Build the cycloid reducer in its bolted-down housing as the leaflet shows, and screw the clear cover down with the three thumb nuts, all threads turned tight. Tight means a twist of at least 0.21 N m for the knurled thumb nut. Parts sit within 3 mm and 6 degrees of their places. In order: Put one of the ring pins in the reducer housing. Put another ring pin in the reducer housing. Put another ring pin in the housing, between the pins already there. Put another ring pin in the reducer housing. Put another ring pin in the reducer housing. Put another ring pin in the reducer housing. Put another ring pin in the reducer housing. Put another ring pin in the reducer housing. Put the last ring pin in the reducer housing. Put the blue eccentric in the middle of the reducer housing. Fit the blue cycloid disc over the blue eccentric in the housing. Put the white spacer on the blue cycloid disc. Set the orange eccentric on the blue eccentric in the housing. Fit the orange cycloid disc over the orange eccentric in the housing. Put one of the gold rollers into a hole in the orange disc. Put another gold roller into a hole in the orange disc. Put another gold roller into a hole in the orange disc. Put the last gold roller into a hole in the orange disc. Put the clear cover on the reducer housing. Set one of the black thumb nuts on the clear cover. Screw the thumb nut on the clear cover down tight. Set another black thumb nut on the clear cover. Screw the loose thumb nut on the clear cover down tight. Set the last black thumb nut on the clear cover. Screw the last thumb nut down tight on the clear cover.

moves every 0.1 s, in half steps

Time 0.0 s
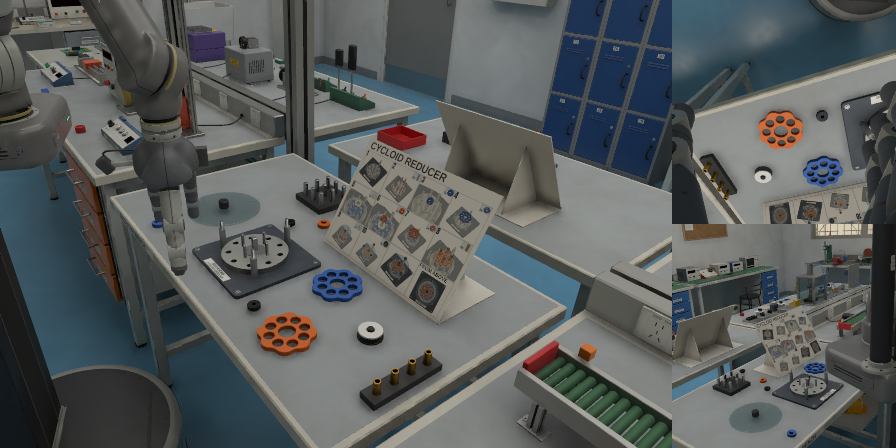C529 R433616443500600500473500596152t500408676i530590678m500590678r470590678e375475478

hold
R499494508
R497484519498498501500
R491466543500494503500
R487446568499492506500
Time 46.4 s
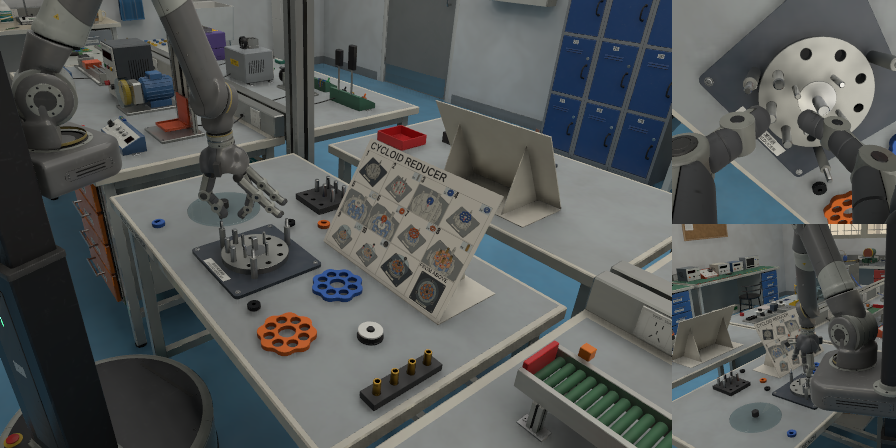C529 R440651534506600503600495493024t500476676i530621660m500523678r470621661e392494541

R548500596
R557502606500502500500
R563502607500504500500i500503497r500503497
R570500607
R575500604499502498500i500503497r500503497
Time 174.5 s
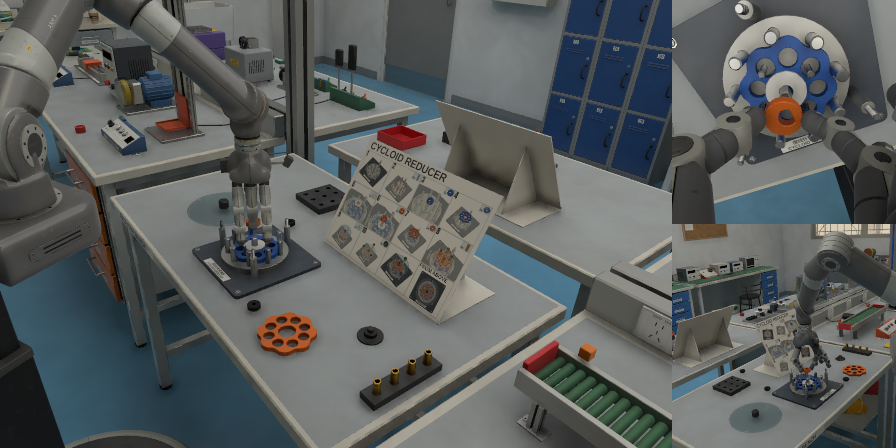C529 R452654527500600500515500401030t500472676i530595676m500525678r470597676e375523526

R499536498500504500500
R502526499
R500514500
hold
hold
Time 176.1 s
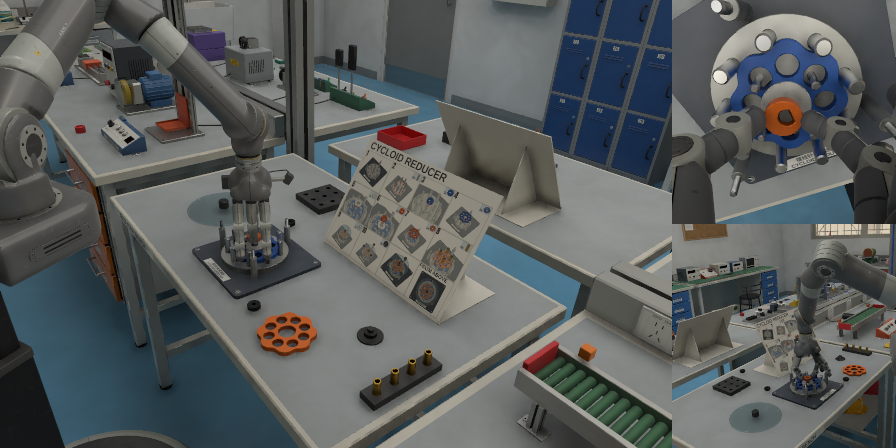C529 R452664527500600501514501401030t500472676i530595676m500525678r470597676e379529529

R500510500
R500508500
R500508500
R500508500t500504499m500494498
Rt500499500m500499500
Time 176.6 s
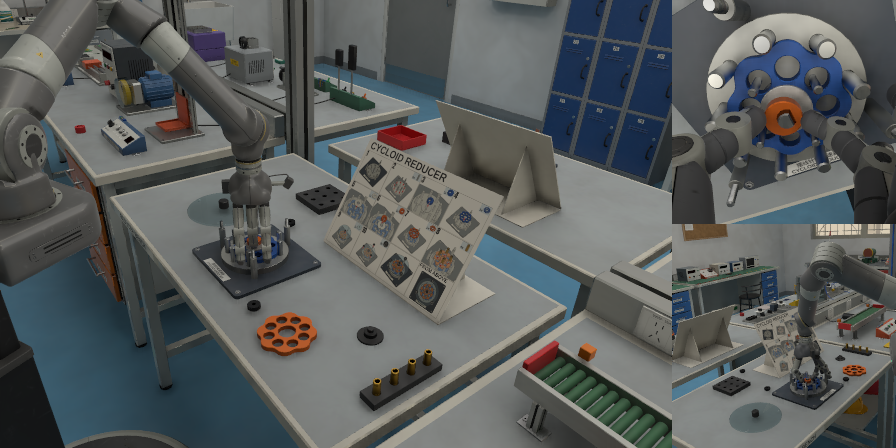C529 R452666527500600501514501401030t500472676i530595676m500525678r470597676e379530530

Rt500498500m500502500
Rt500497500m500503500
Rt500497500m500504500
Rt500497500
Ri500515492r500513492
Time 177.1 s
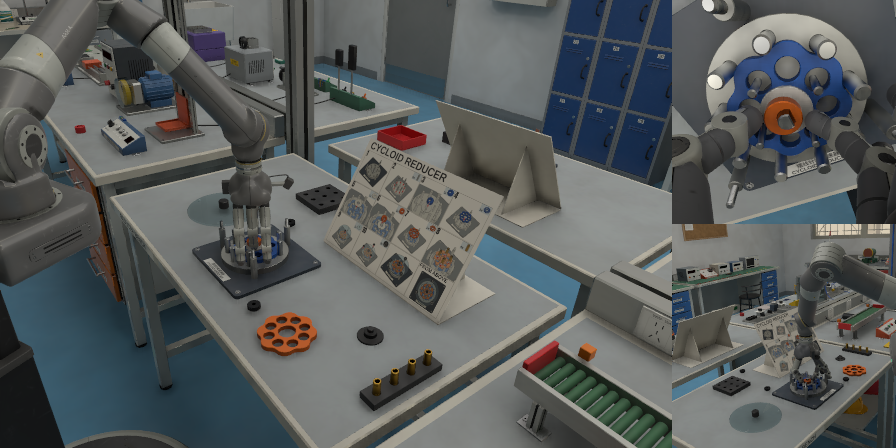C529 R452666527500600501514501401038t500468676i530595676m500530678r470597676e379530530

Rt500499500i500520489r500520488
Ri500519488r500520487
Ri500515489r500514489
Ri500511491
Ri500508493r500505496
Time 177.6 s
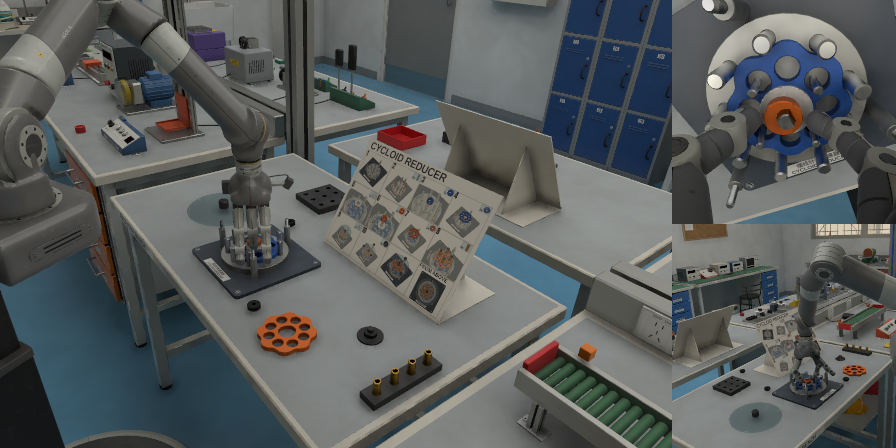C529 R452666527500600501514501401040t500467676i530620661m500530678r470617664e379530530

hold
R500494500i500502498
R500484500r500505496
R500468500r500504496
R500448500i500501500
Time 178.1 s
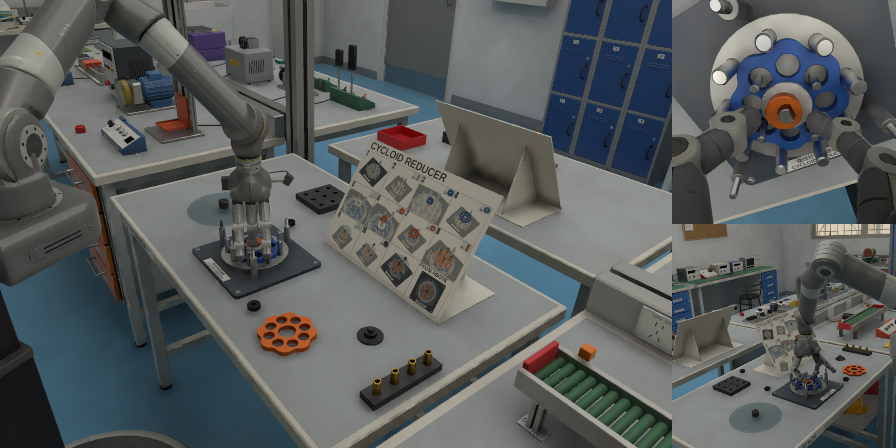C529 R452663528500600501514501401040t500467676i530624657m500530678r470622659e378528529

R500442497t500492500m500508500r500504497
R503448493t500484500m500516500r500505496
R504466485500498500500t500477500m500523500r500503497
R509484471500496500500t500473500m500527500e506490491
R514496454498496501500t500471500m500528500
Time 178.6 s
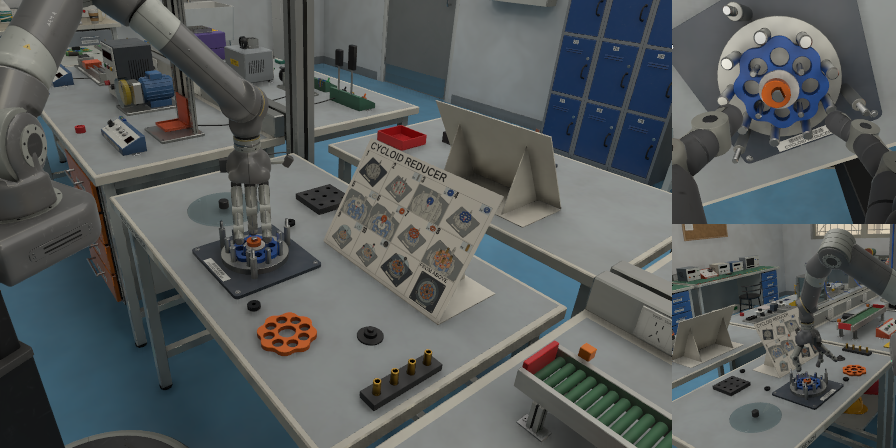C529 R453651524501600501515501401082t500447677i530625657m500553679r470623659e376520524

R518500436498494501500m500521499r500503497
R524500420500494500500t500486499
R527500410500492500500
R528500404500492500500
R529500402500492500500
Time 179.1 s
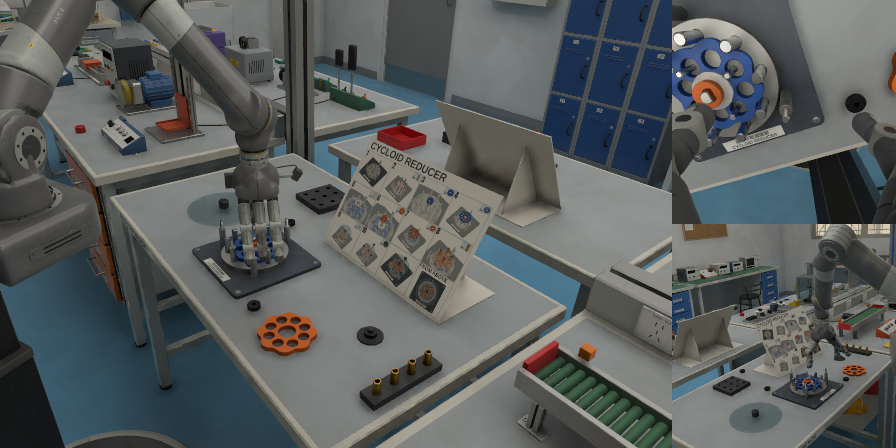C529 R460651502500600501522501402124t500426676i530625657m500573678r470622659e388516517

R529498402500492500500
R528500400497492500500
R529500402497492500500
R527500403498492501500
R528500404500492500500
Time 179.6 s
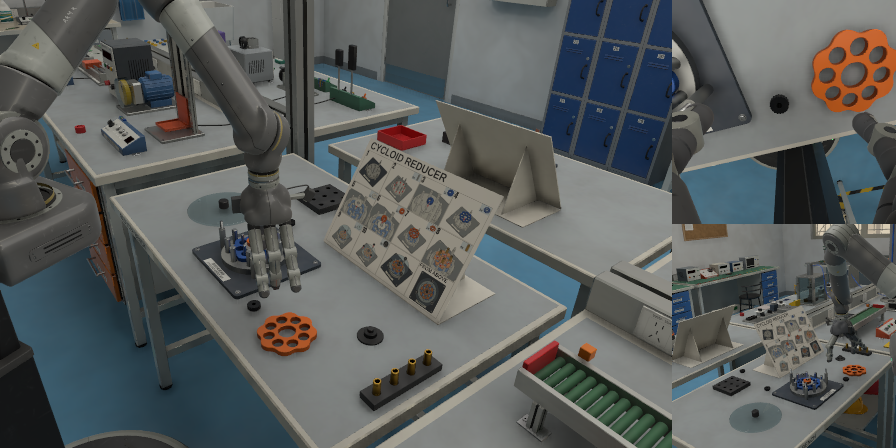C529 R468651475500600501530501405125t500425676i530625657m500573678r470622659e405513506

R527502410499492498500
R524512422499494498500
R518528439499494498500
R512546455
R508558470
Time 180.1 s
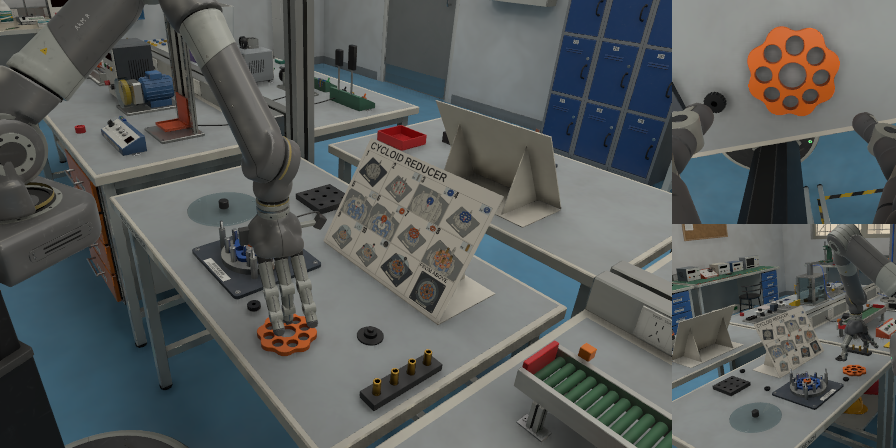C529 R474658456500600501536501407125t500425676i530625657m500573678r470623659e420516497

R504556485
R501540494
R498520501500500500500
R498506501
hold
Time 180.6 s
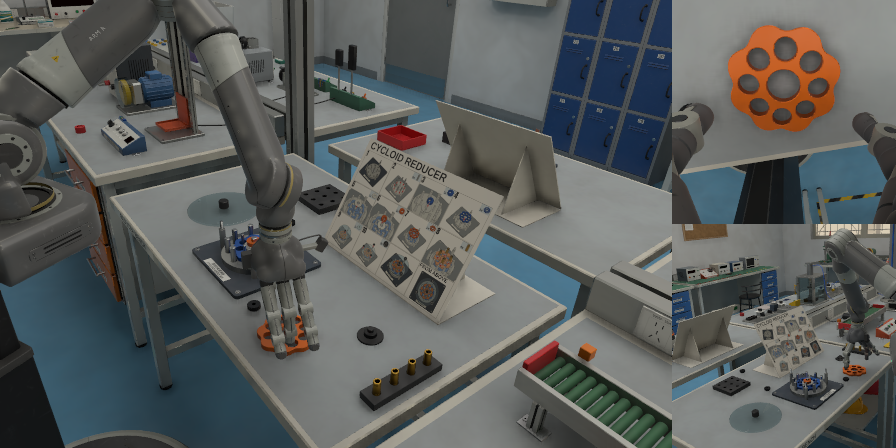C529 R474667454500600500536500407125t500425676i530625657m500573678r470623659e427522496

hold
R500506500499498498500
R500512500
R500524497e512520506
R502534499e519528506
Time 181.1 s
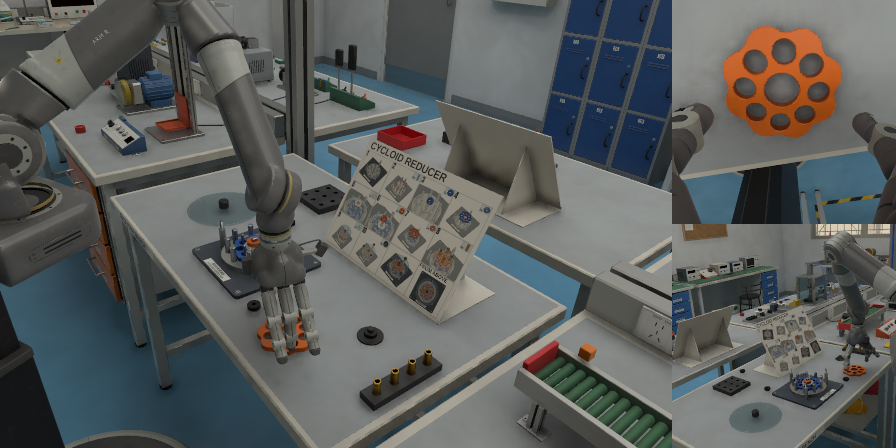C529 R474671453500600500537500407125t500425676i530625657m500573678r470623659e428524496

R500540500e521528502
R500536500e520524498
R499526498e515516497
R500516500e509510499
Re503504500
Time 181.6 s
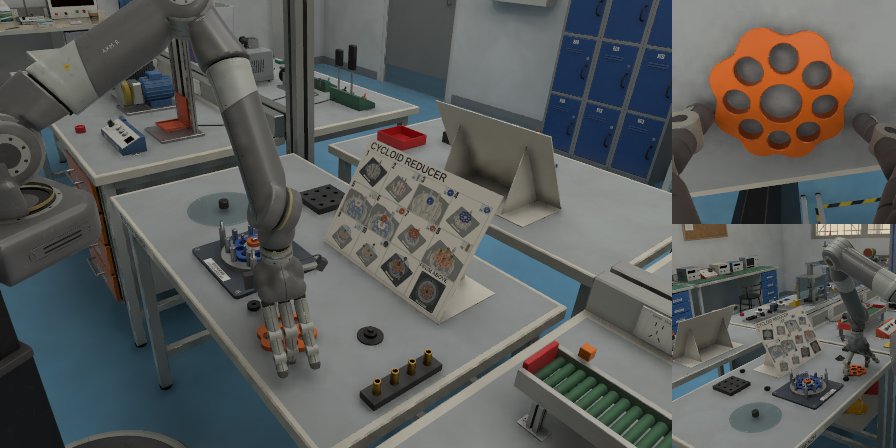C529 R474678453500600500537500407125t500425676i530625657m500573678r470623659e433530497

hold
R500502500
Rt500506500m500495500r500502498
Rm500494500
hold
Rm500493500
Rm500493501
Rm500493501
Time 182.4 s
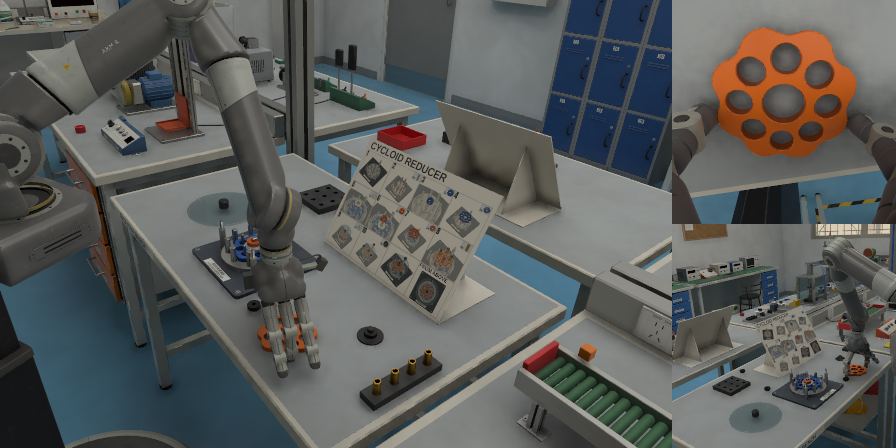C529 R474678453501600500537500407116t500429676i530625657m500568677r470622660e433530497

Rt500499500m500493501
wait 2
Rt500507501i500499501m500490501r500502498
Rt500513501i500495504m500480501r500498501
R500502503t500519501i500491507m500471500r500495504
Ri500492507r500493505
Rt500518501i500492506m500471499r500495504
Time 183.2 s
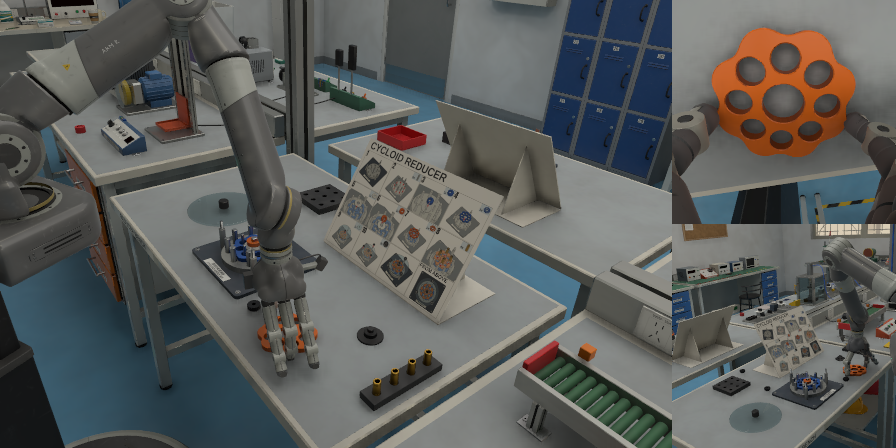C529 R474678453501600499537499407111t500430676i530617663m500565678r470613667e433530497

Ri500492506r500497502
Ri500492505r500499501
Ri500492505
R498502501i500492505r500498501
R498492501i500492505
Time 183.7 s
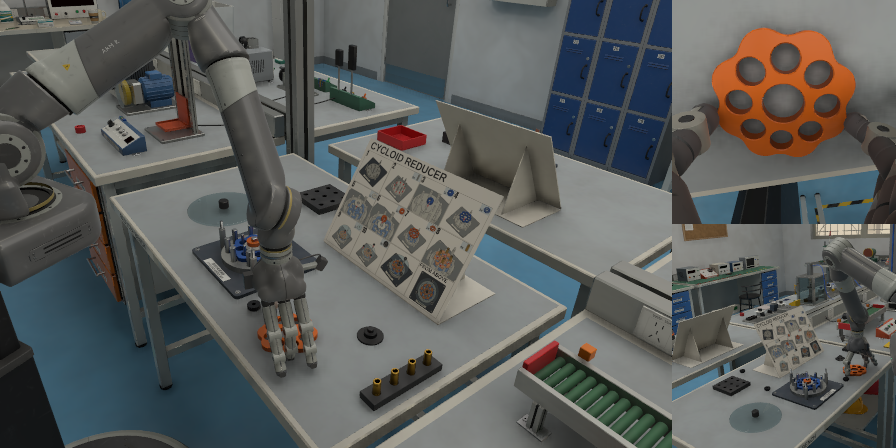C529 R474678453501600500537499407111t500431676i530605671m500565678r470608670e433530497

R498478501
R500452500500498500500r500496502
R499430506500496500500
R494416523500486500500r500495503
R486414546500474500500r500495503
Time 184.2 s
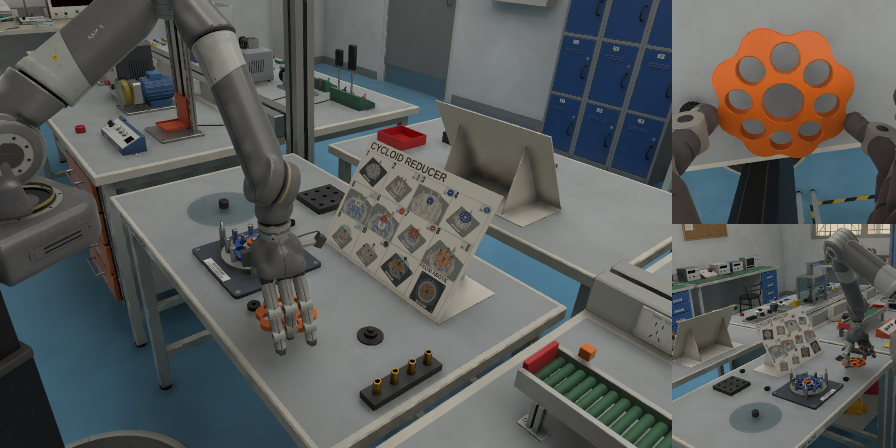C529 R474664456501600500541499409111t500430676i530600675m500564678r470603673e423520497

R478428577500456500500
R469448602500440500500
R466472622500430500500
R463490631502424499500
R463498631502422499500
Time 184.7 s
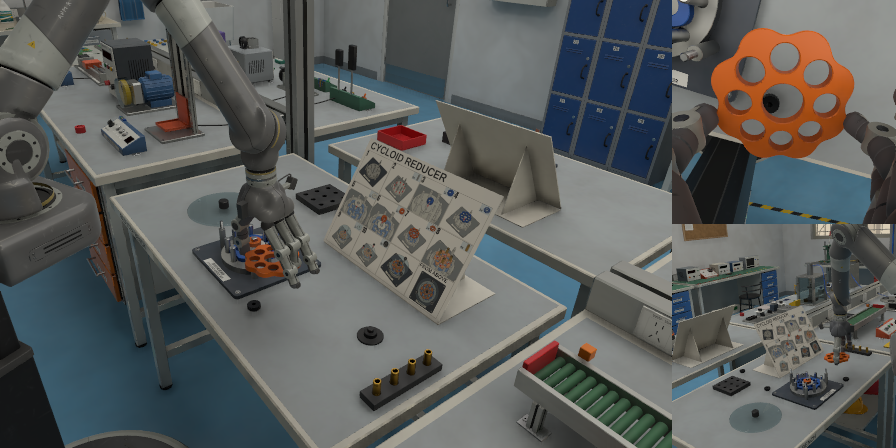C529 R465652484502600501584499446111t500430676i530600675m500564678r470600675e403506500

R461498630502424499500
R461500630502426499500
R464500623504428499500
R471500601503440500500
R480502575503456500500
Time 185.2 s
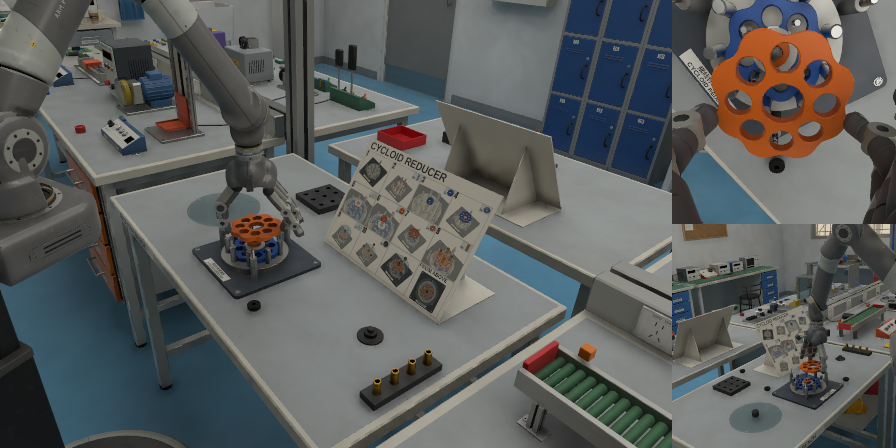C529 R455652517502600503599498511111t500430676i530600675m500564678r470600675e394505503

R486518546503474500500
R493532522503488500500
R500534507e516520516
R501526502
R499514498
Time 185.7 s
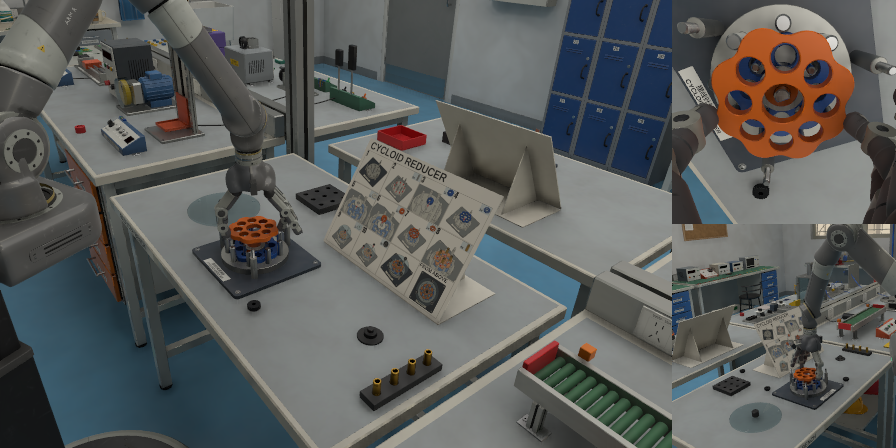C529 R453659524501600505597498525111t500430676i530600675m500564678r470600675e396510507

hold
hold
hold
hold
R500502500502500499500
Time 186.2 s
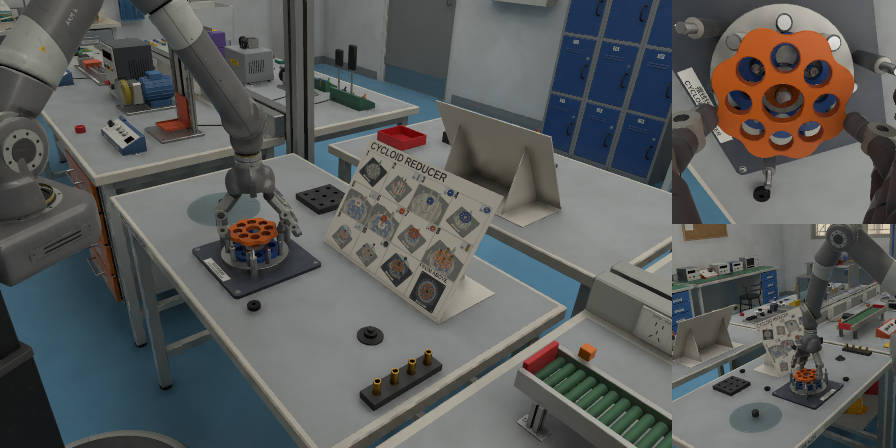C529 R453659524501600505597498524111t500430676i530600675m500564678r470600675e397510507

R500506503
R500508503502500499500
R500510500
R500510497
R502510499
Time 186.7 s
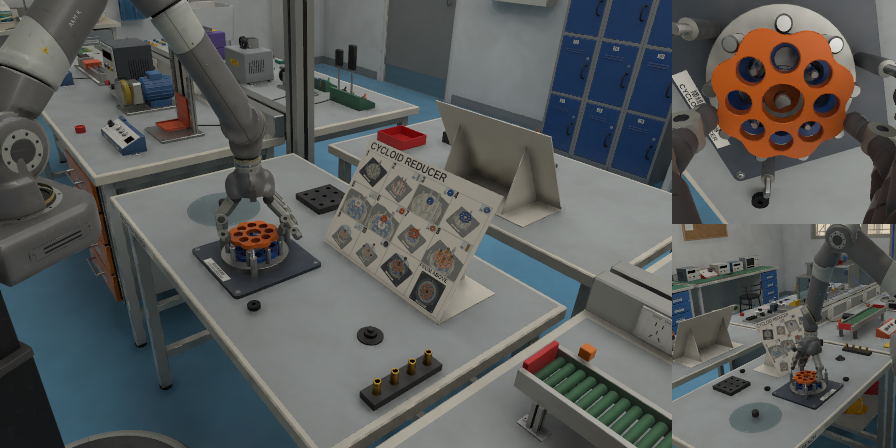C529 R453662524502600506597497524111t500430676i530600675m500564678r470600675e398511507

R500508500
R498508501
R497510500
R500510500
R500508500
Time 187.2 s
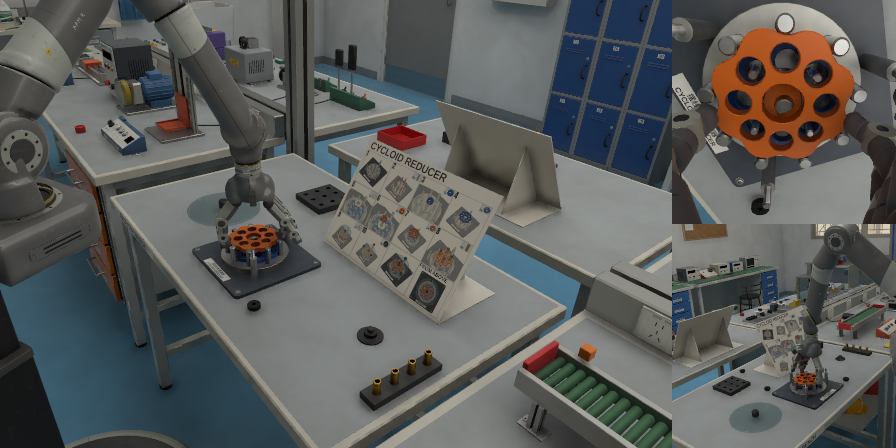C529 R453665524502600506597497524111t500430676i530600675m500564678r470600675e400512508

R500508500
R500510500
R500510500t500514501m500479500
Rt500505501m500493501
Rt500499500m500501500
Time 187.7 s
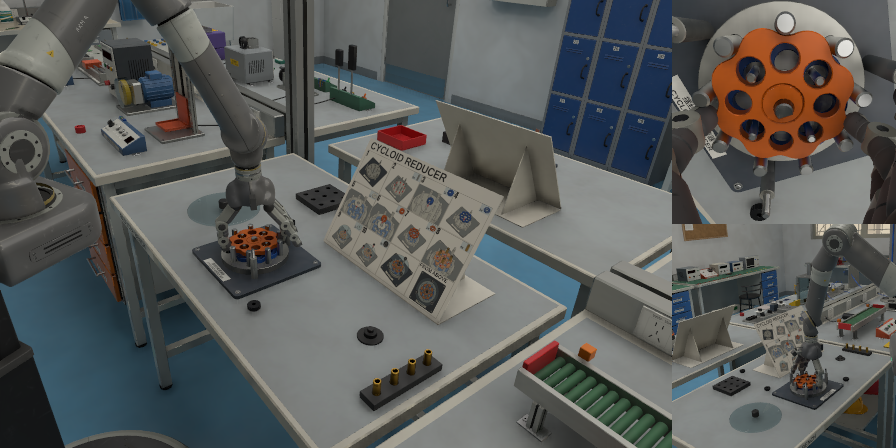C529 R453667524502600506597497524112t500429676i530600675m500565678r470600675e402514509

R500500500t500499500m500501500
hold
hold
hold
R500490500
R500476500t500493500i500522485m500498500r500522485
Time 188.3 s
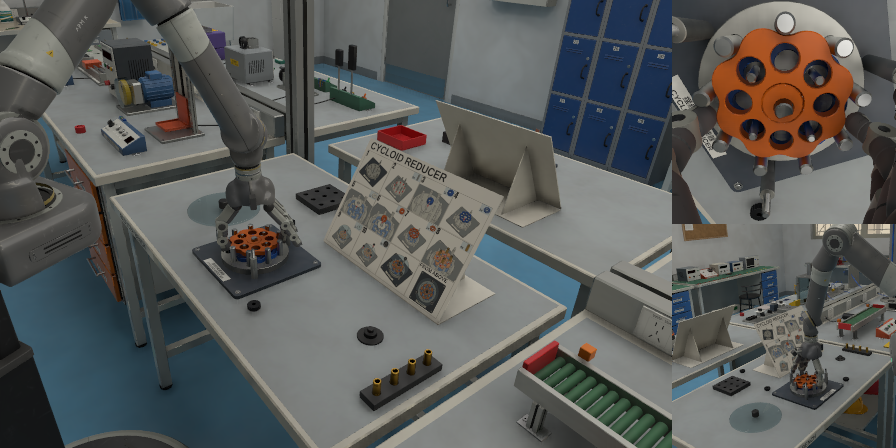C529 R453666524502600506597497524115t500428676i530600675m500566678r470600675e401513509

R500458500t500496501i500522484m500498501
R502444499t500501502i500511492m500488501r500511492
R502444496t500498500i500510492m500496500r500509492
R506452491t500506499m500490499
R517470476498502501500t500509499m500489500
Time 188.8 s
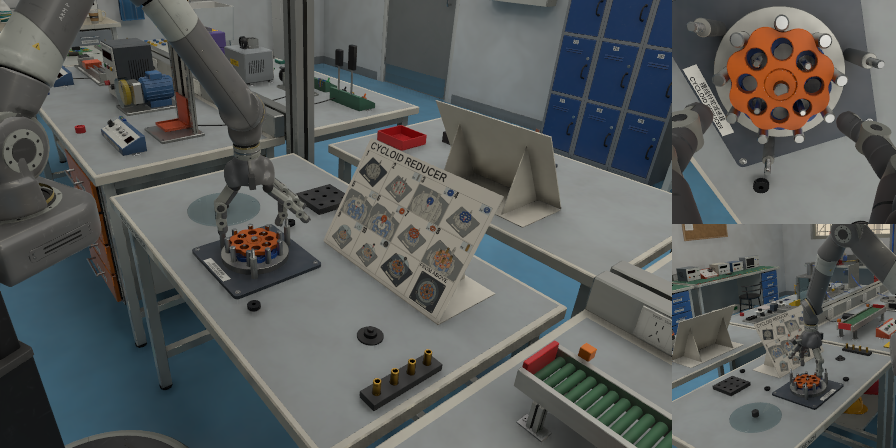C529 R454653523502600506597496524110t500424677i530624658m500558678r470622659e394505504

R531488457498506501500t500513499m500488500
R549498434500508500500t500512500m500488500
R559500417500510500500t500511500m500488500
R567500404499510498500t500510500m500488500
R573500398497510500500t500510500m500488500e552512476
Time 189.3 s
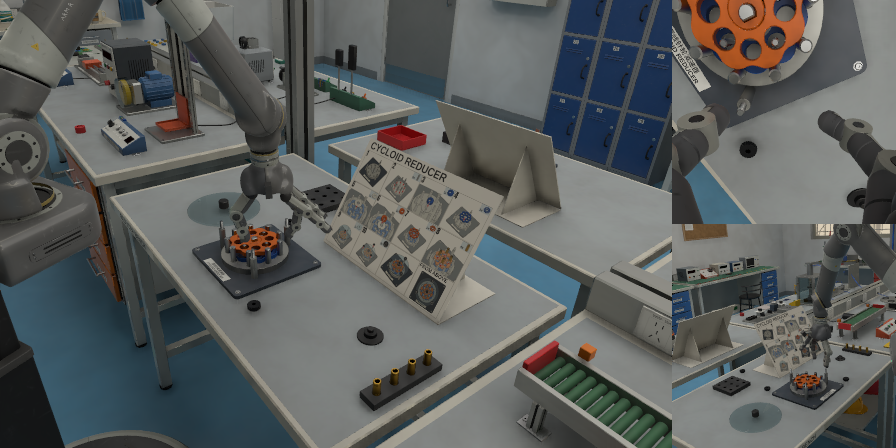C529 R468651504503600506599496517076t500441676i530623658m500539678r470624657e404505497

R574500397497512500500t500510500m500488500e554516477
R575500398499512498500t500511500m500487500e555516471
R574500397499512498500t500512500m500494500
R574498397499512498500t500512500m500494500
R573500398496512498500t500512500m500497500
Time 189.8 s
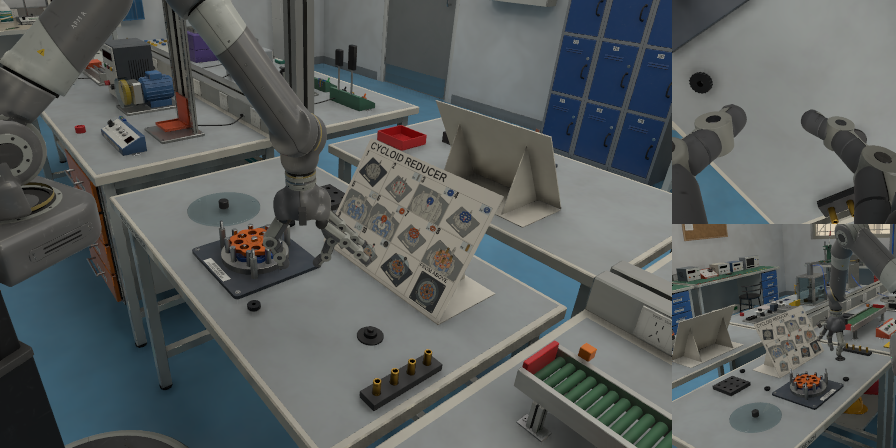C529 R488651476503600504600496506046t500456676i530623658m500525678r470624657e420510488

R574500397496512498500t500512500
R574500397499512498500t500512500
R573498395499512498500t500512500
R573500395498512497500t500505498i500500499m500491497r500498502
R573500398498512497500t500503500i500501498m500500499r500501500
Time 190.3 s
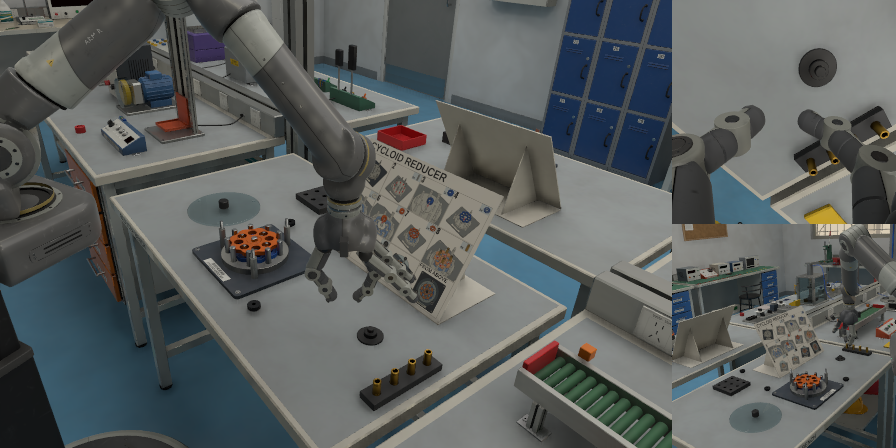C529 R509651447504600501600496494026t500472676i530623659m500521678r470624657e436520477

R572500401499510498500t500503499i500502498m500497499r500500501e552548456
R572500403499510498500t500508498i500501499m500493497r500496504
R561508416498510497500t500501500i500505496m500501501r500500499
R548518432498508497500t500501501m500505502r500502498
R531536457
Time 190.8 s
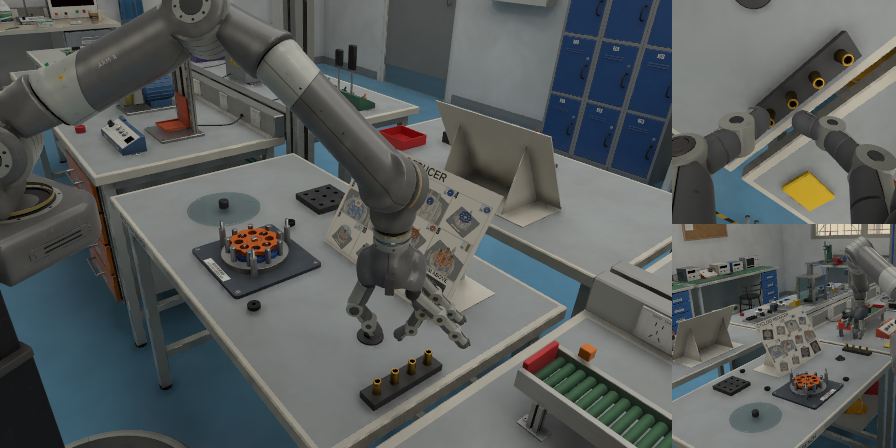C529 R527653423505600500599495485021t500475675i530621660m500519677r470623658e449534465

R517548476499504498500
R508542490
R502526499i500502498
R501512502
hold
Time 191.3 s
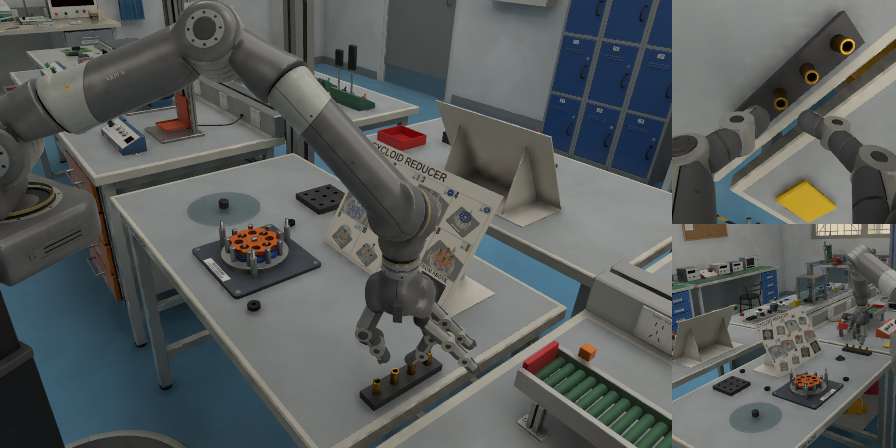C529 R529662420505600499599495484024t500475676i530623659m500523678r470625656e453541462

Ri500503497
R498498501
hold
R498504501
R498510501
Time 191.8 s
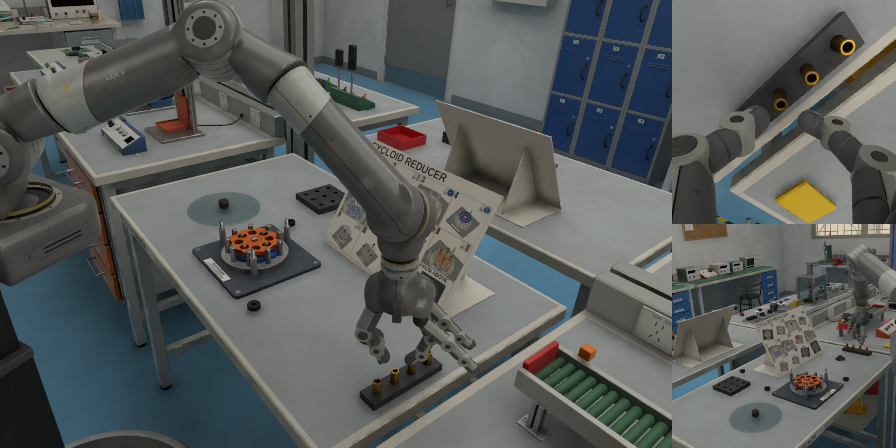C529 R529663420505600499599494484024t500475676i530622659m500523678r470625656e453540462

R498518501
R500524500
R500528500
R500526500
R500520500
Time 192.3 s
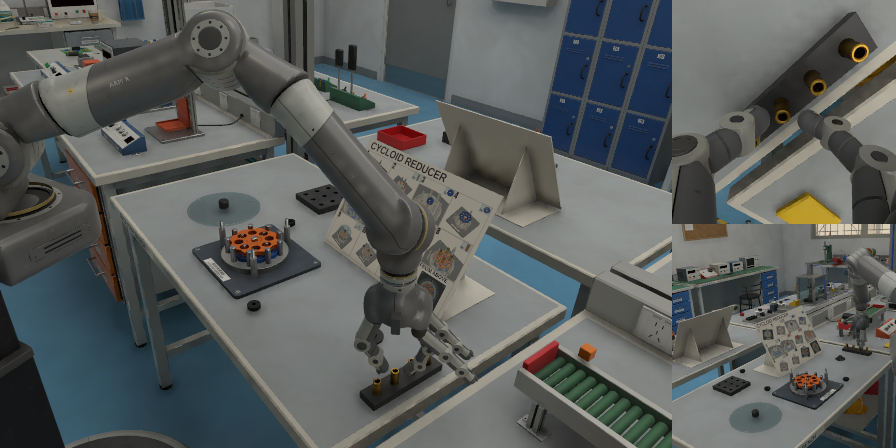C529 R529669420505600499599495484024t500475676i530622659m500523678r470625656e454544461

R500512500
hold
hold
Rt500504500i500502498m500495500
Rt500505500
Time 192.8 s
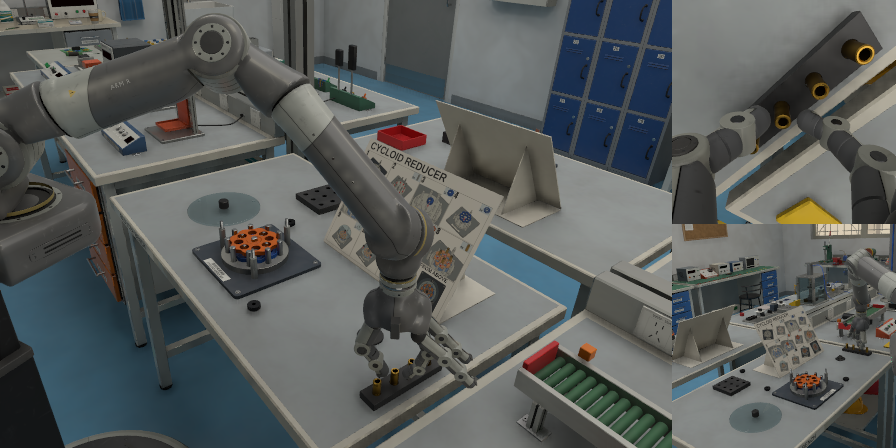C529 R529671420505600499599495484021t500477676i530622659m500521678r470625656e455545461

Rt500505500m500494500
Rt500505500m500494500
Rt500505500m500494500
Rt500502500m500494500
Rt500504498i500502498m500493497r500498502
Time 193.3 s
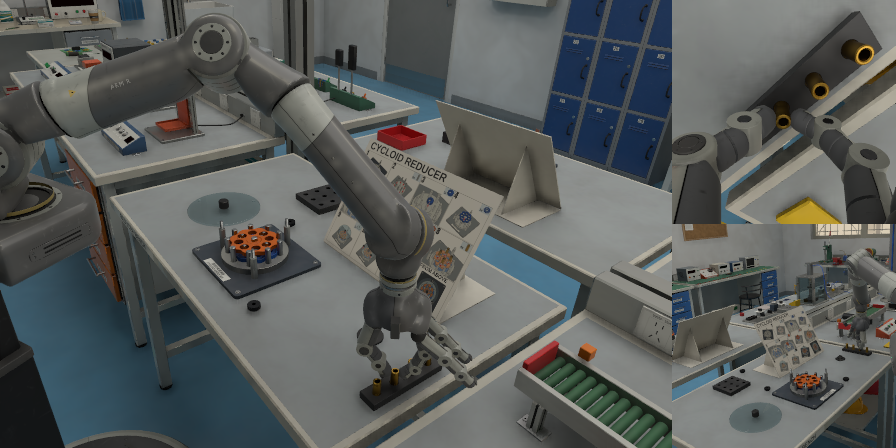C529 R529671420505600499599494484011t500481676i530621660m500515679r470625656e455545461

Rt500508497i500499501m500487494r500493506
Rt500512495i500495504m500482491r500493506
Ri500492506m500483492r500492506
Rt500513495i500492506m500483492r500492506
Ri500492506r500492506
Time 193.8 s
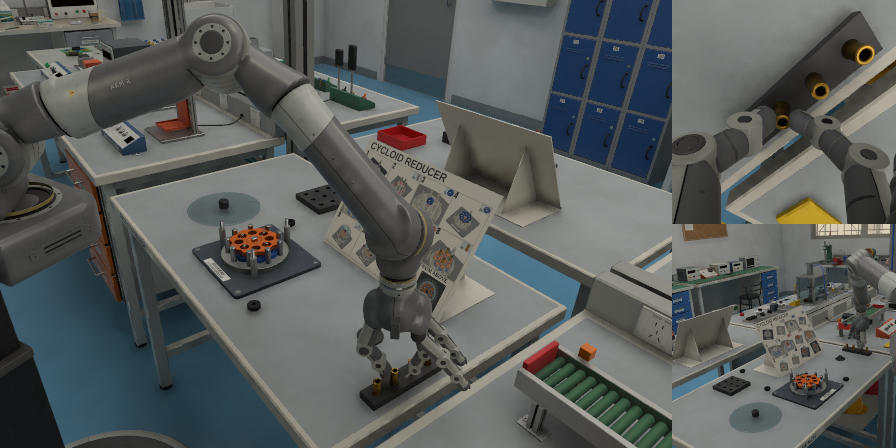C529 R529671420505600499599495484009t500482676i530613667m500514678r470614665e455545461

Ri500492505r500492505
R500498500i500494504r500492505
R500490500i500497502r500492505
R500478500i500496502r500492505
R500456500i500497501r500492505
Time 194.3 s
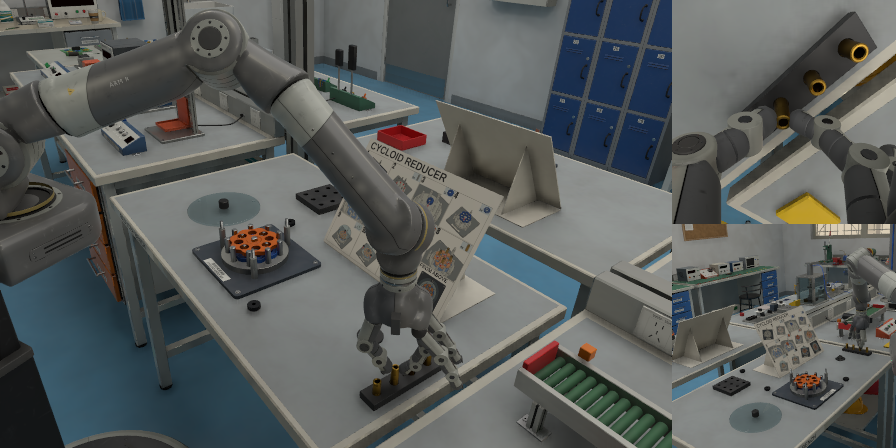C529 R529667420505600499599494484009t500482676i530604672m500514678r470602673e454544461

R498438501r500493503
R498424504500498500500i500496502
R495420506i500494503r500497501
R484432523500494500500r500498501e472454522
R472450544501486502500
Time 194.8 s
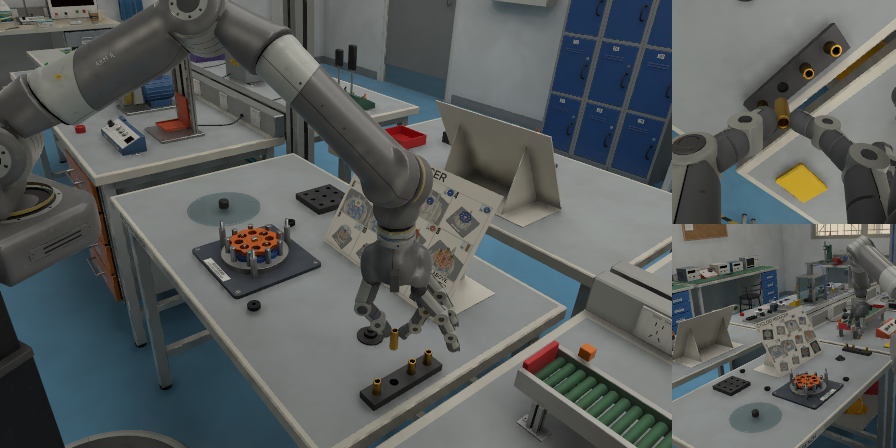C529 R526648424506600499599494488009t500482676i530598675m500514678r470596676e448531464

R455470568500480503500i500497501
R443488586498474501500
R434498600500470500500
R430498605501468502500
R429498608500466503500
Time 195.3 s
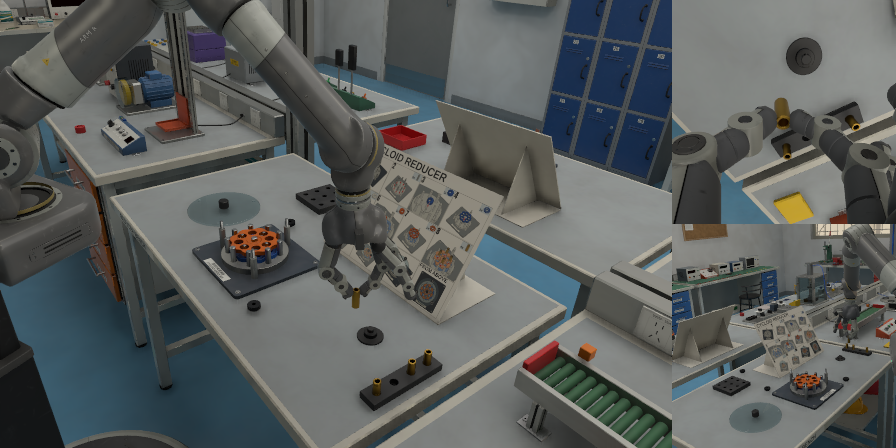C529 R510645449506600501599493515009t500482676i530595676m500514678r470595676e434516474

R429500608500466503500
R428502609501468502500e444466539
R428500607501468502500
R429500608500468503500
R429500608498468501500
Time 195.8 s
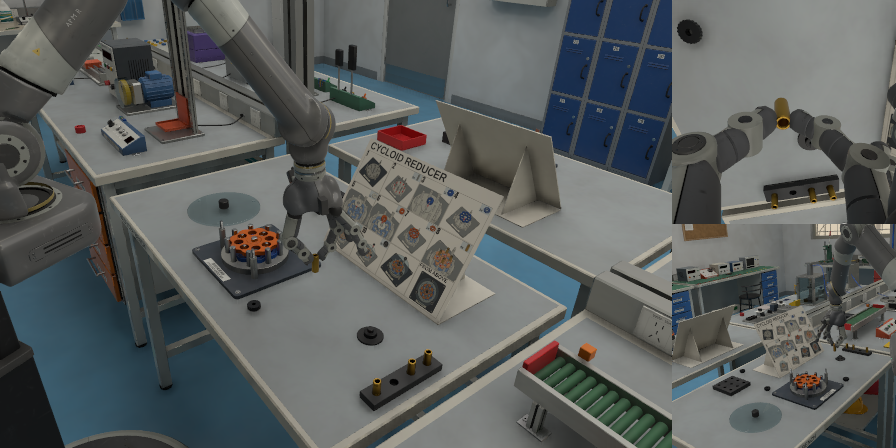C529 R490646479505600502589494545009t500482676i530595676m500514678r470595676e419507484

R429500608500466500500
R426498608501466502500
R428498607501468502500
R431500607501468502500
R435502599501470502500
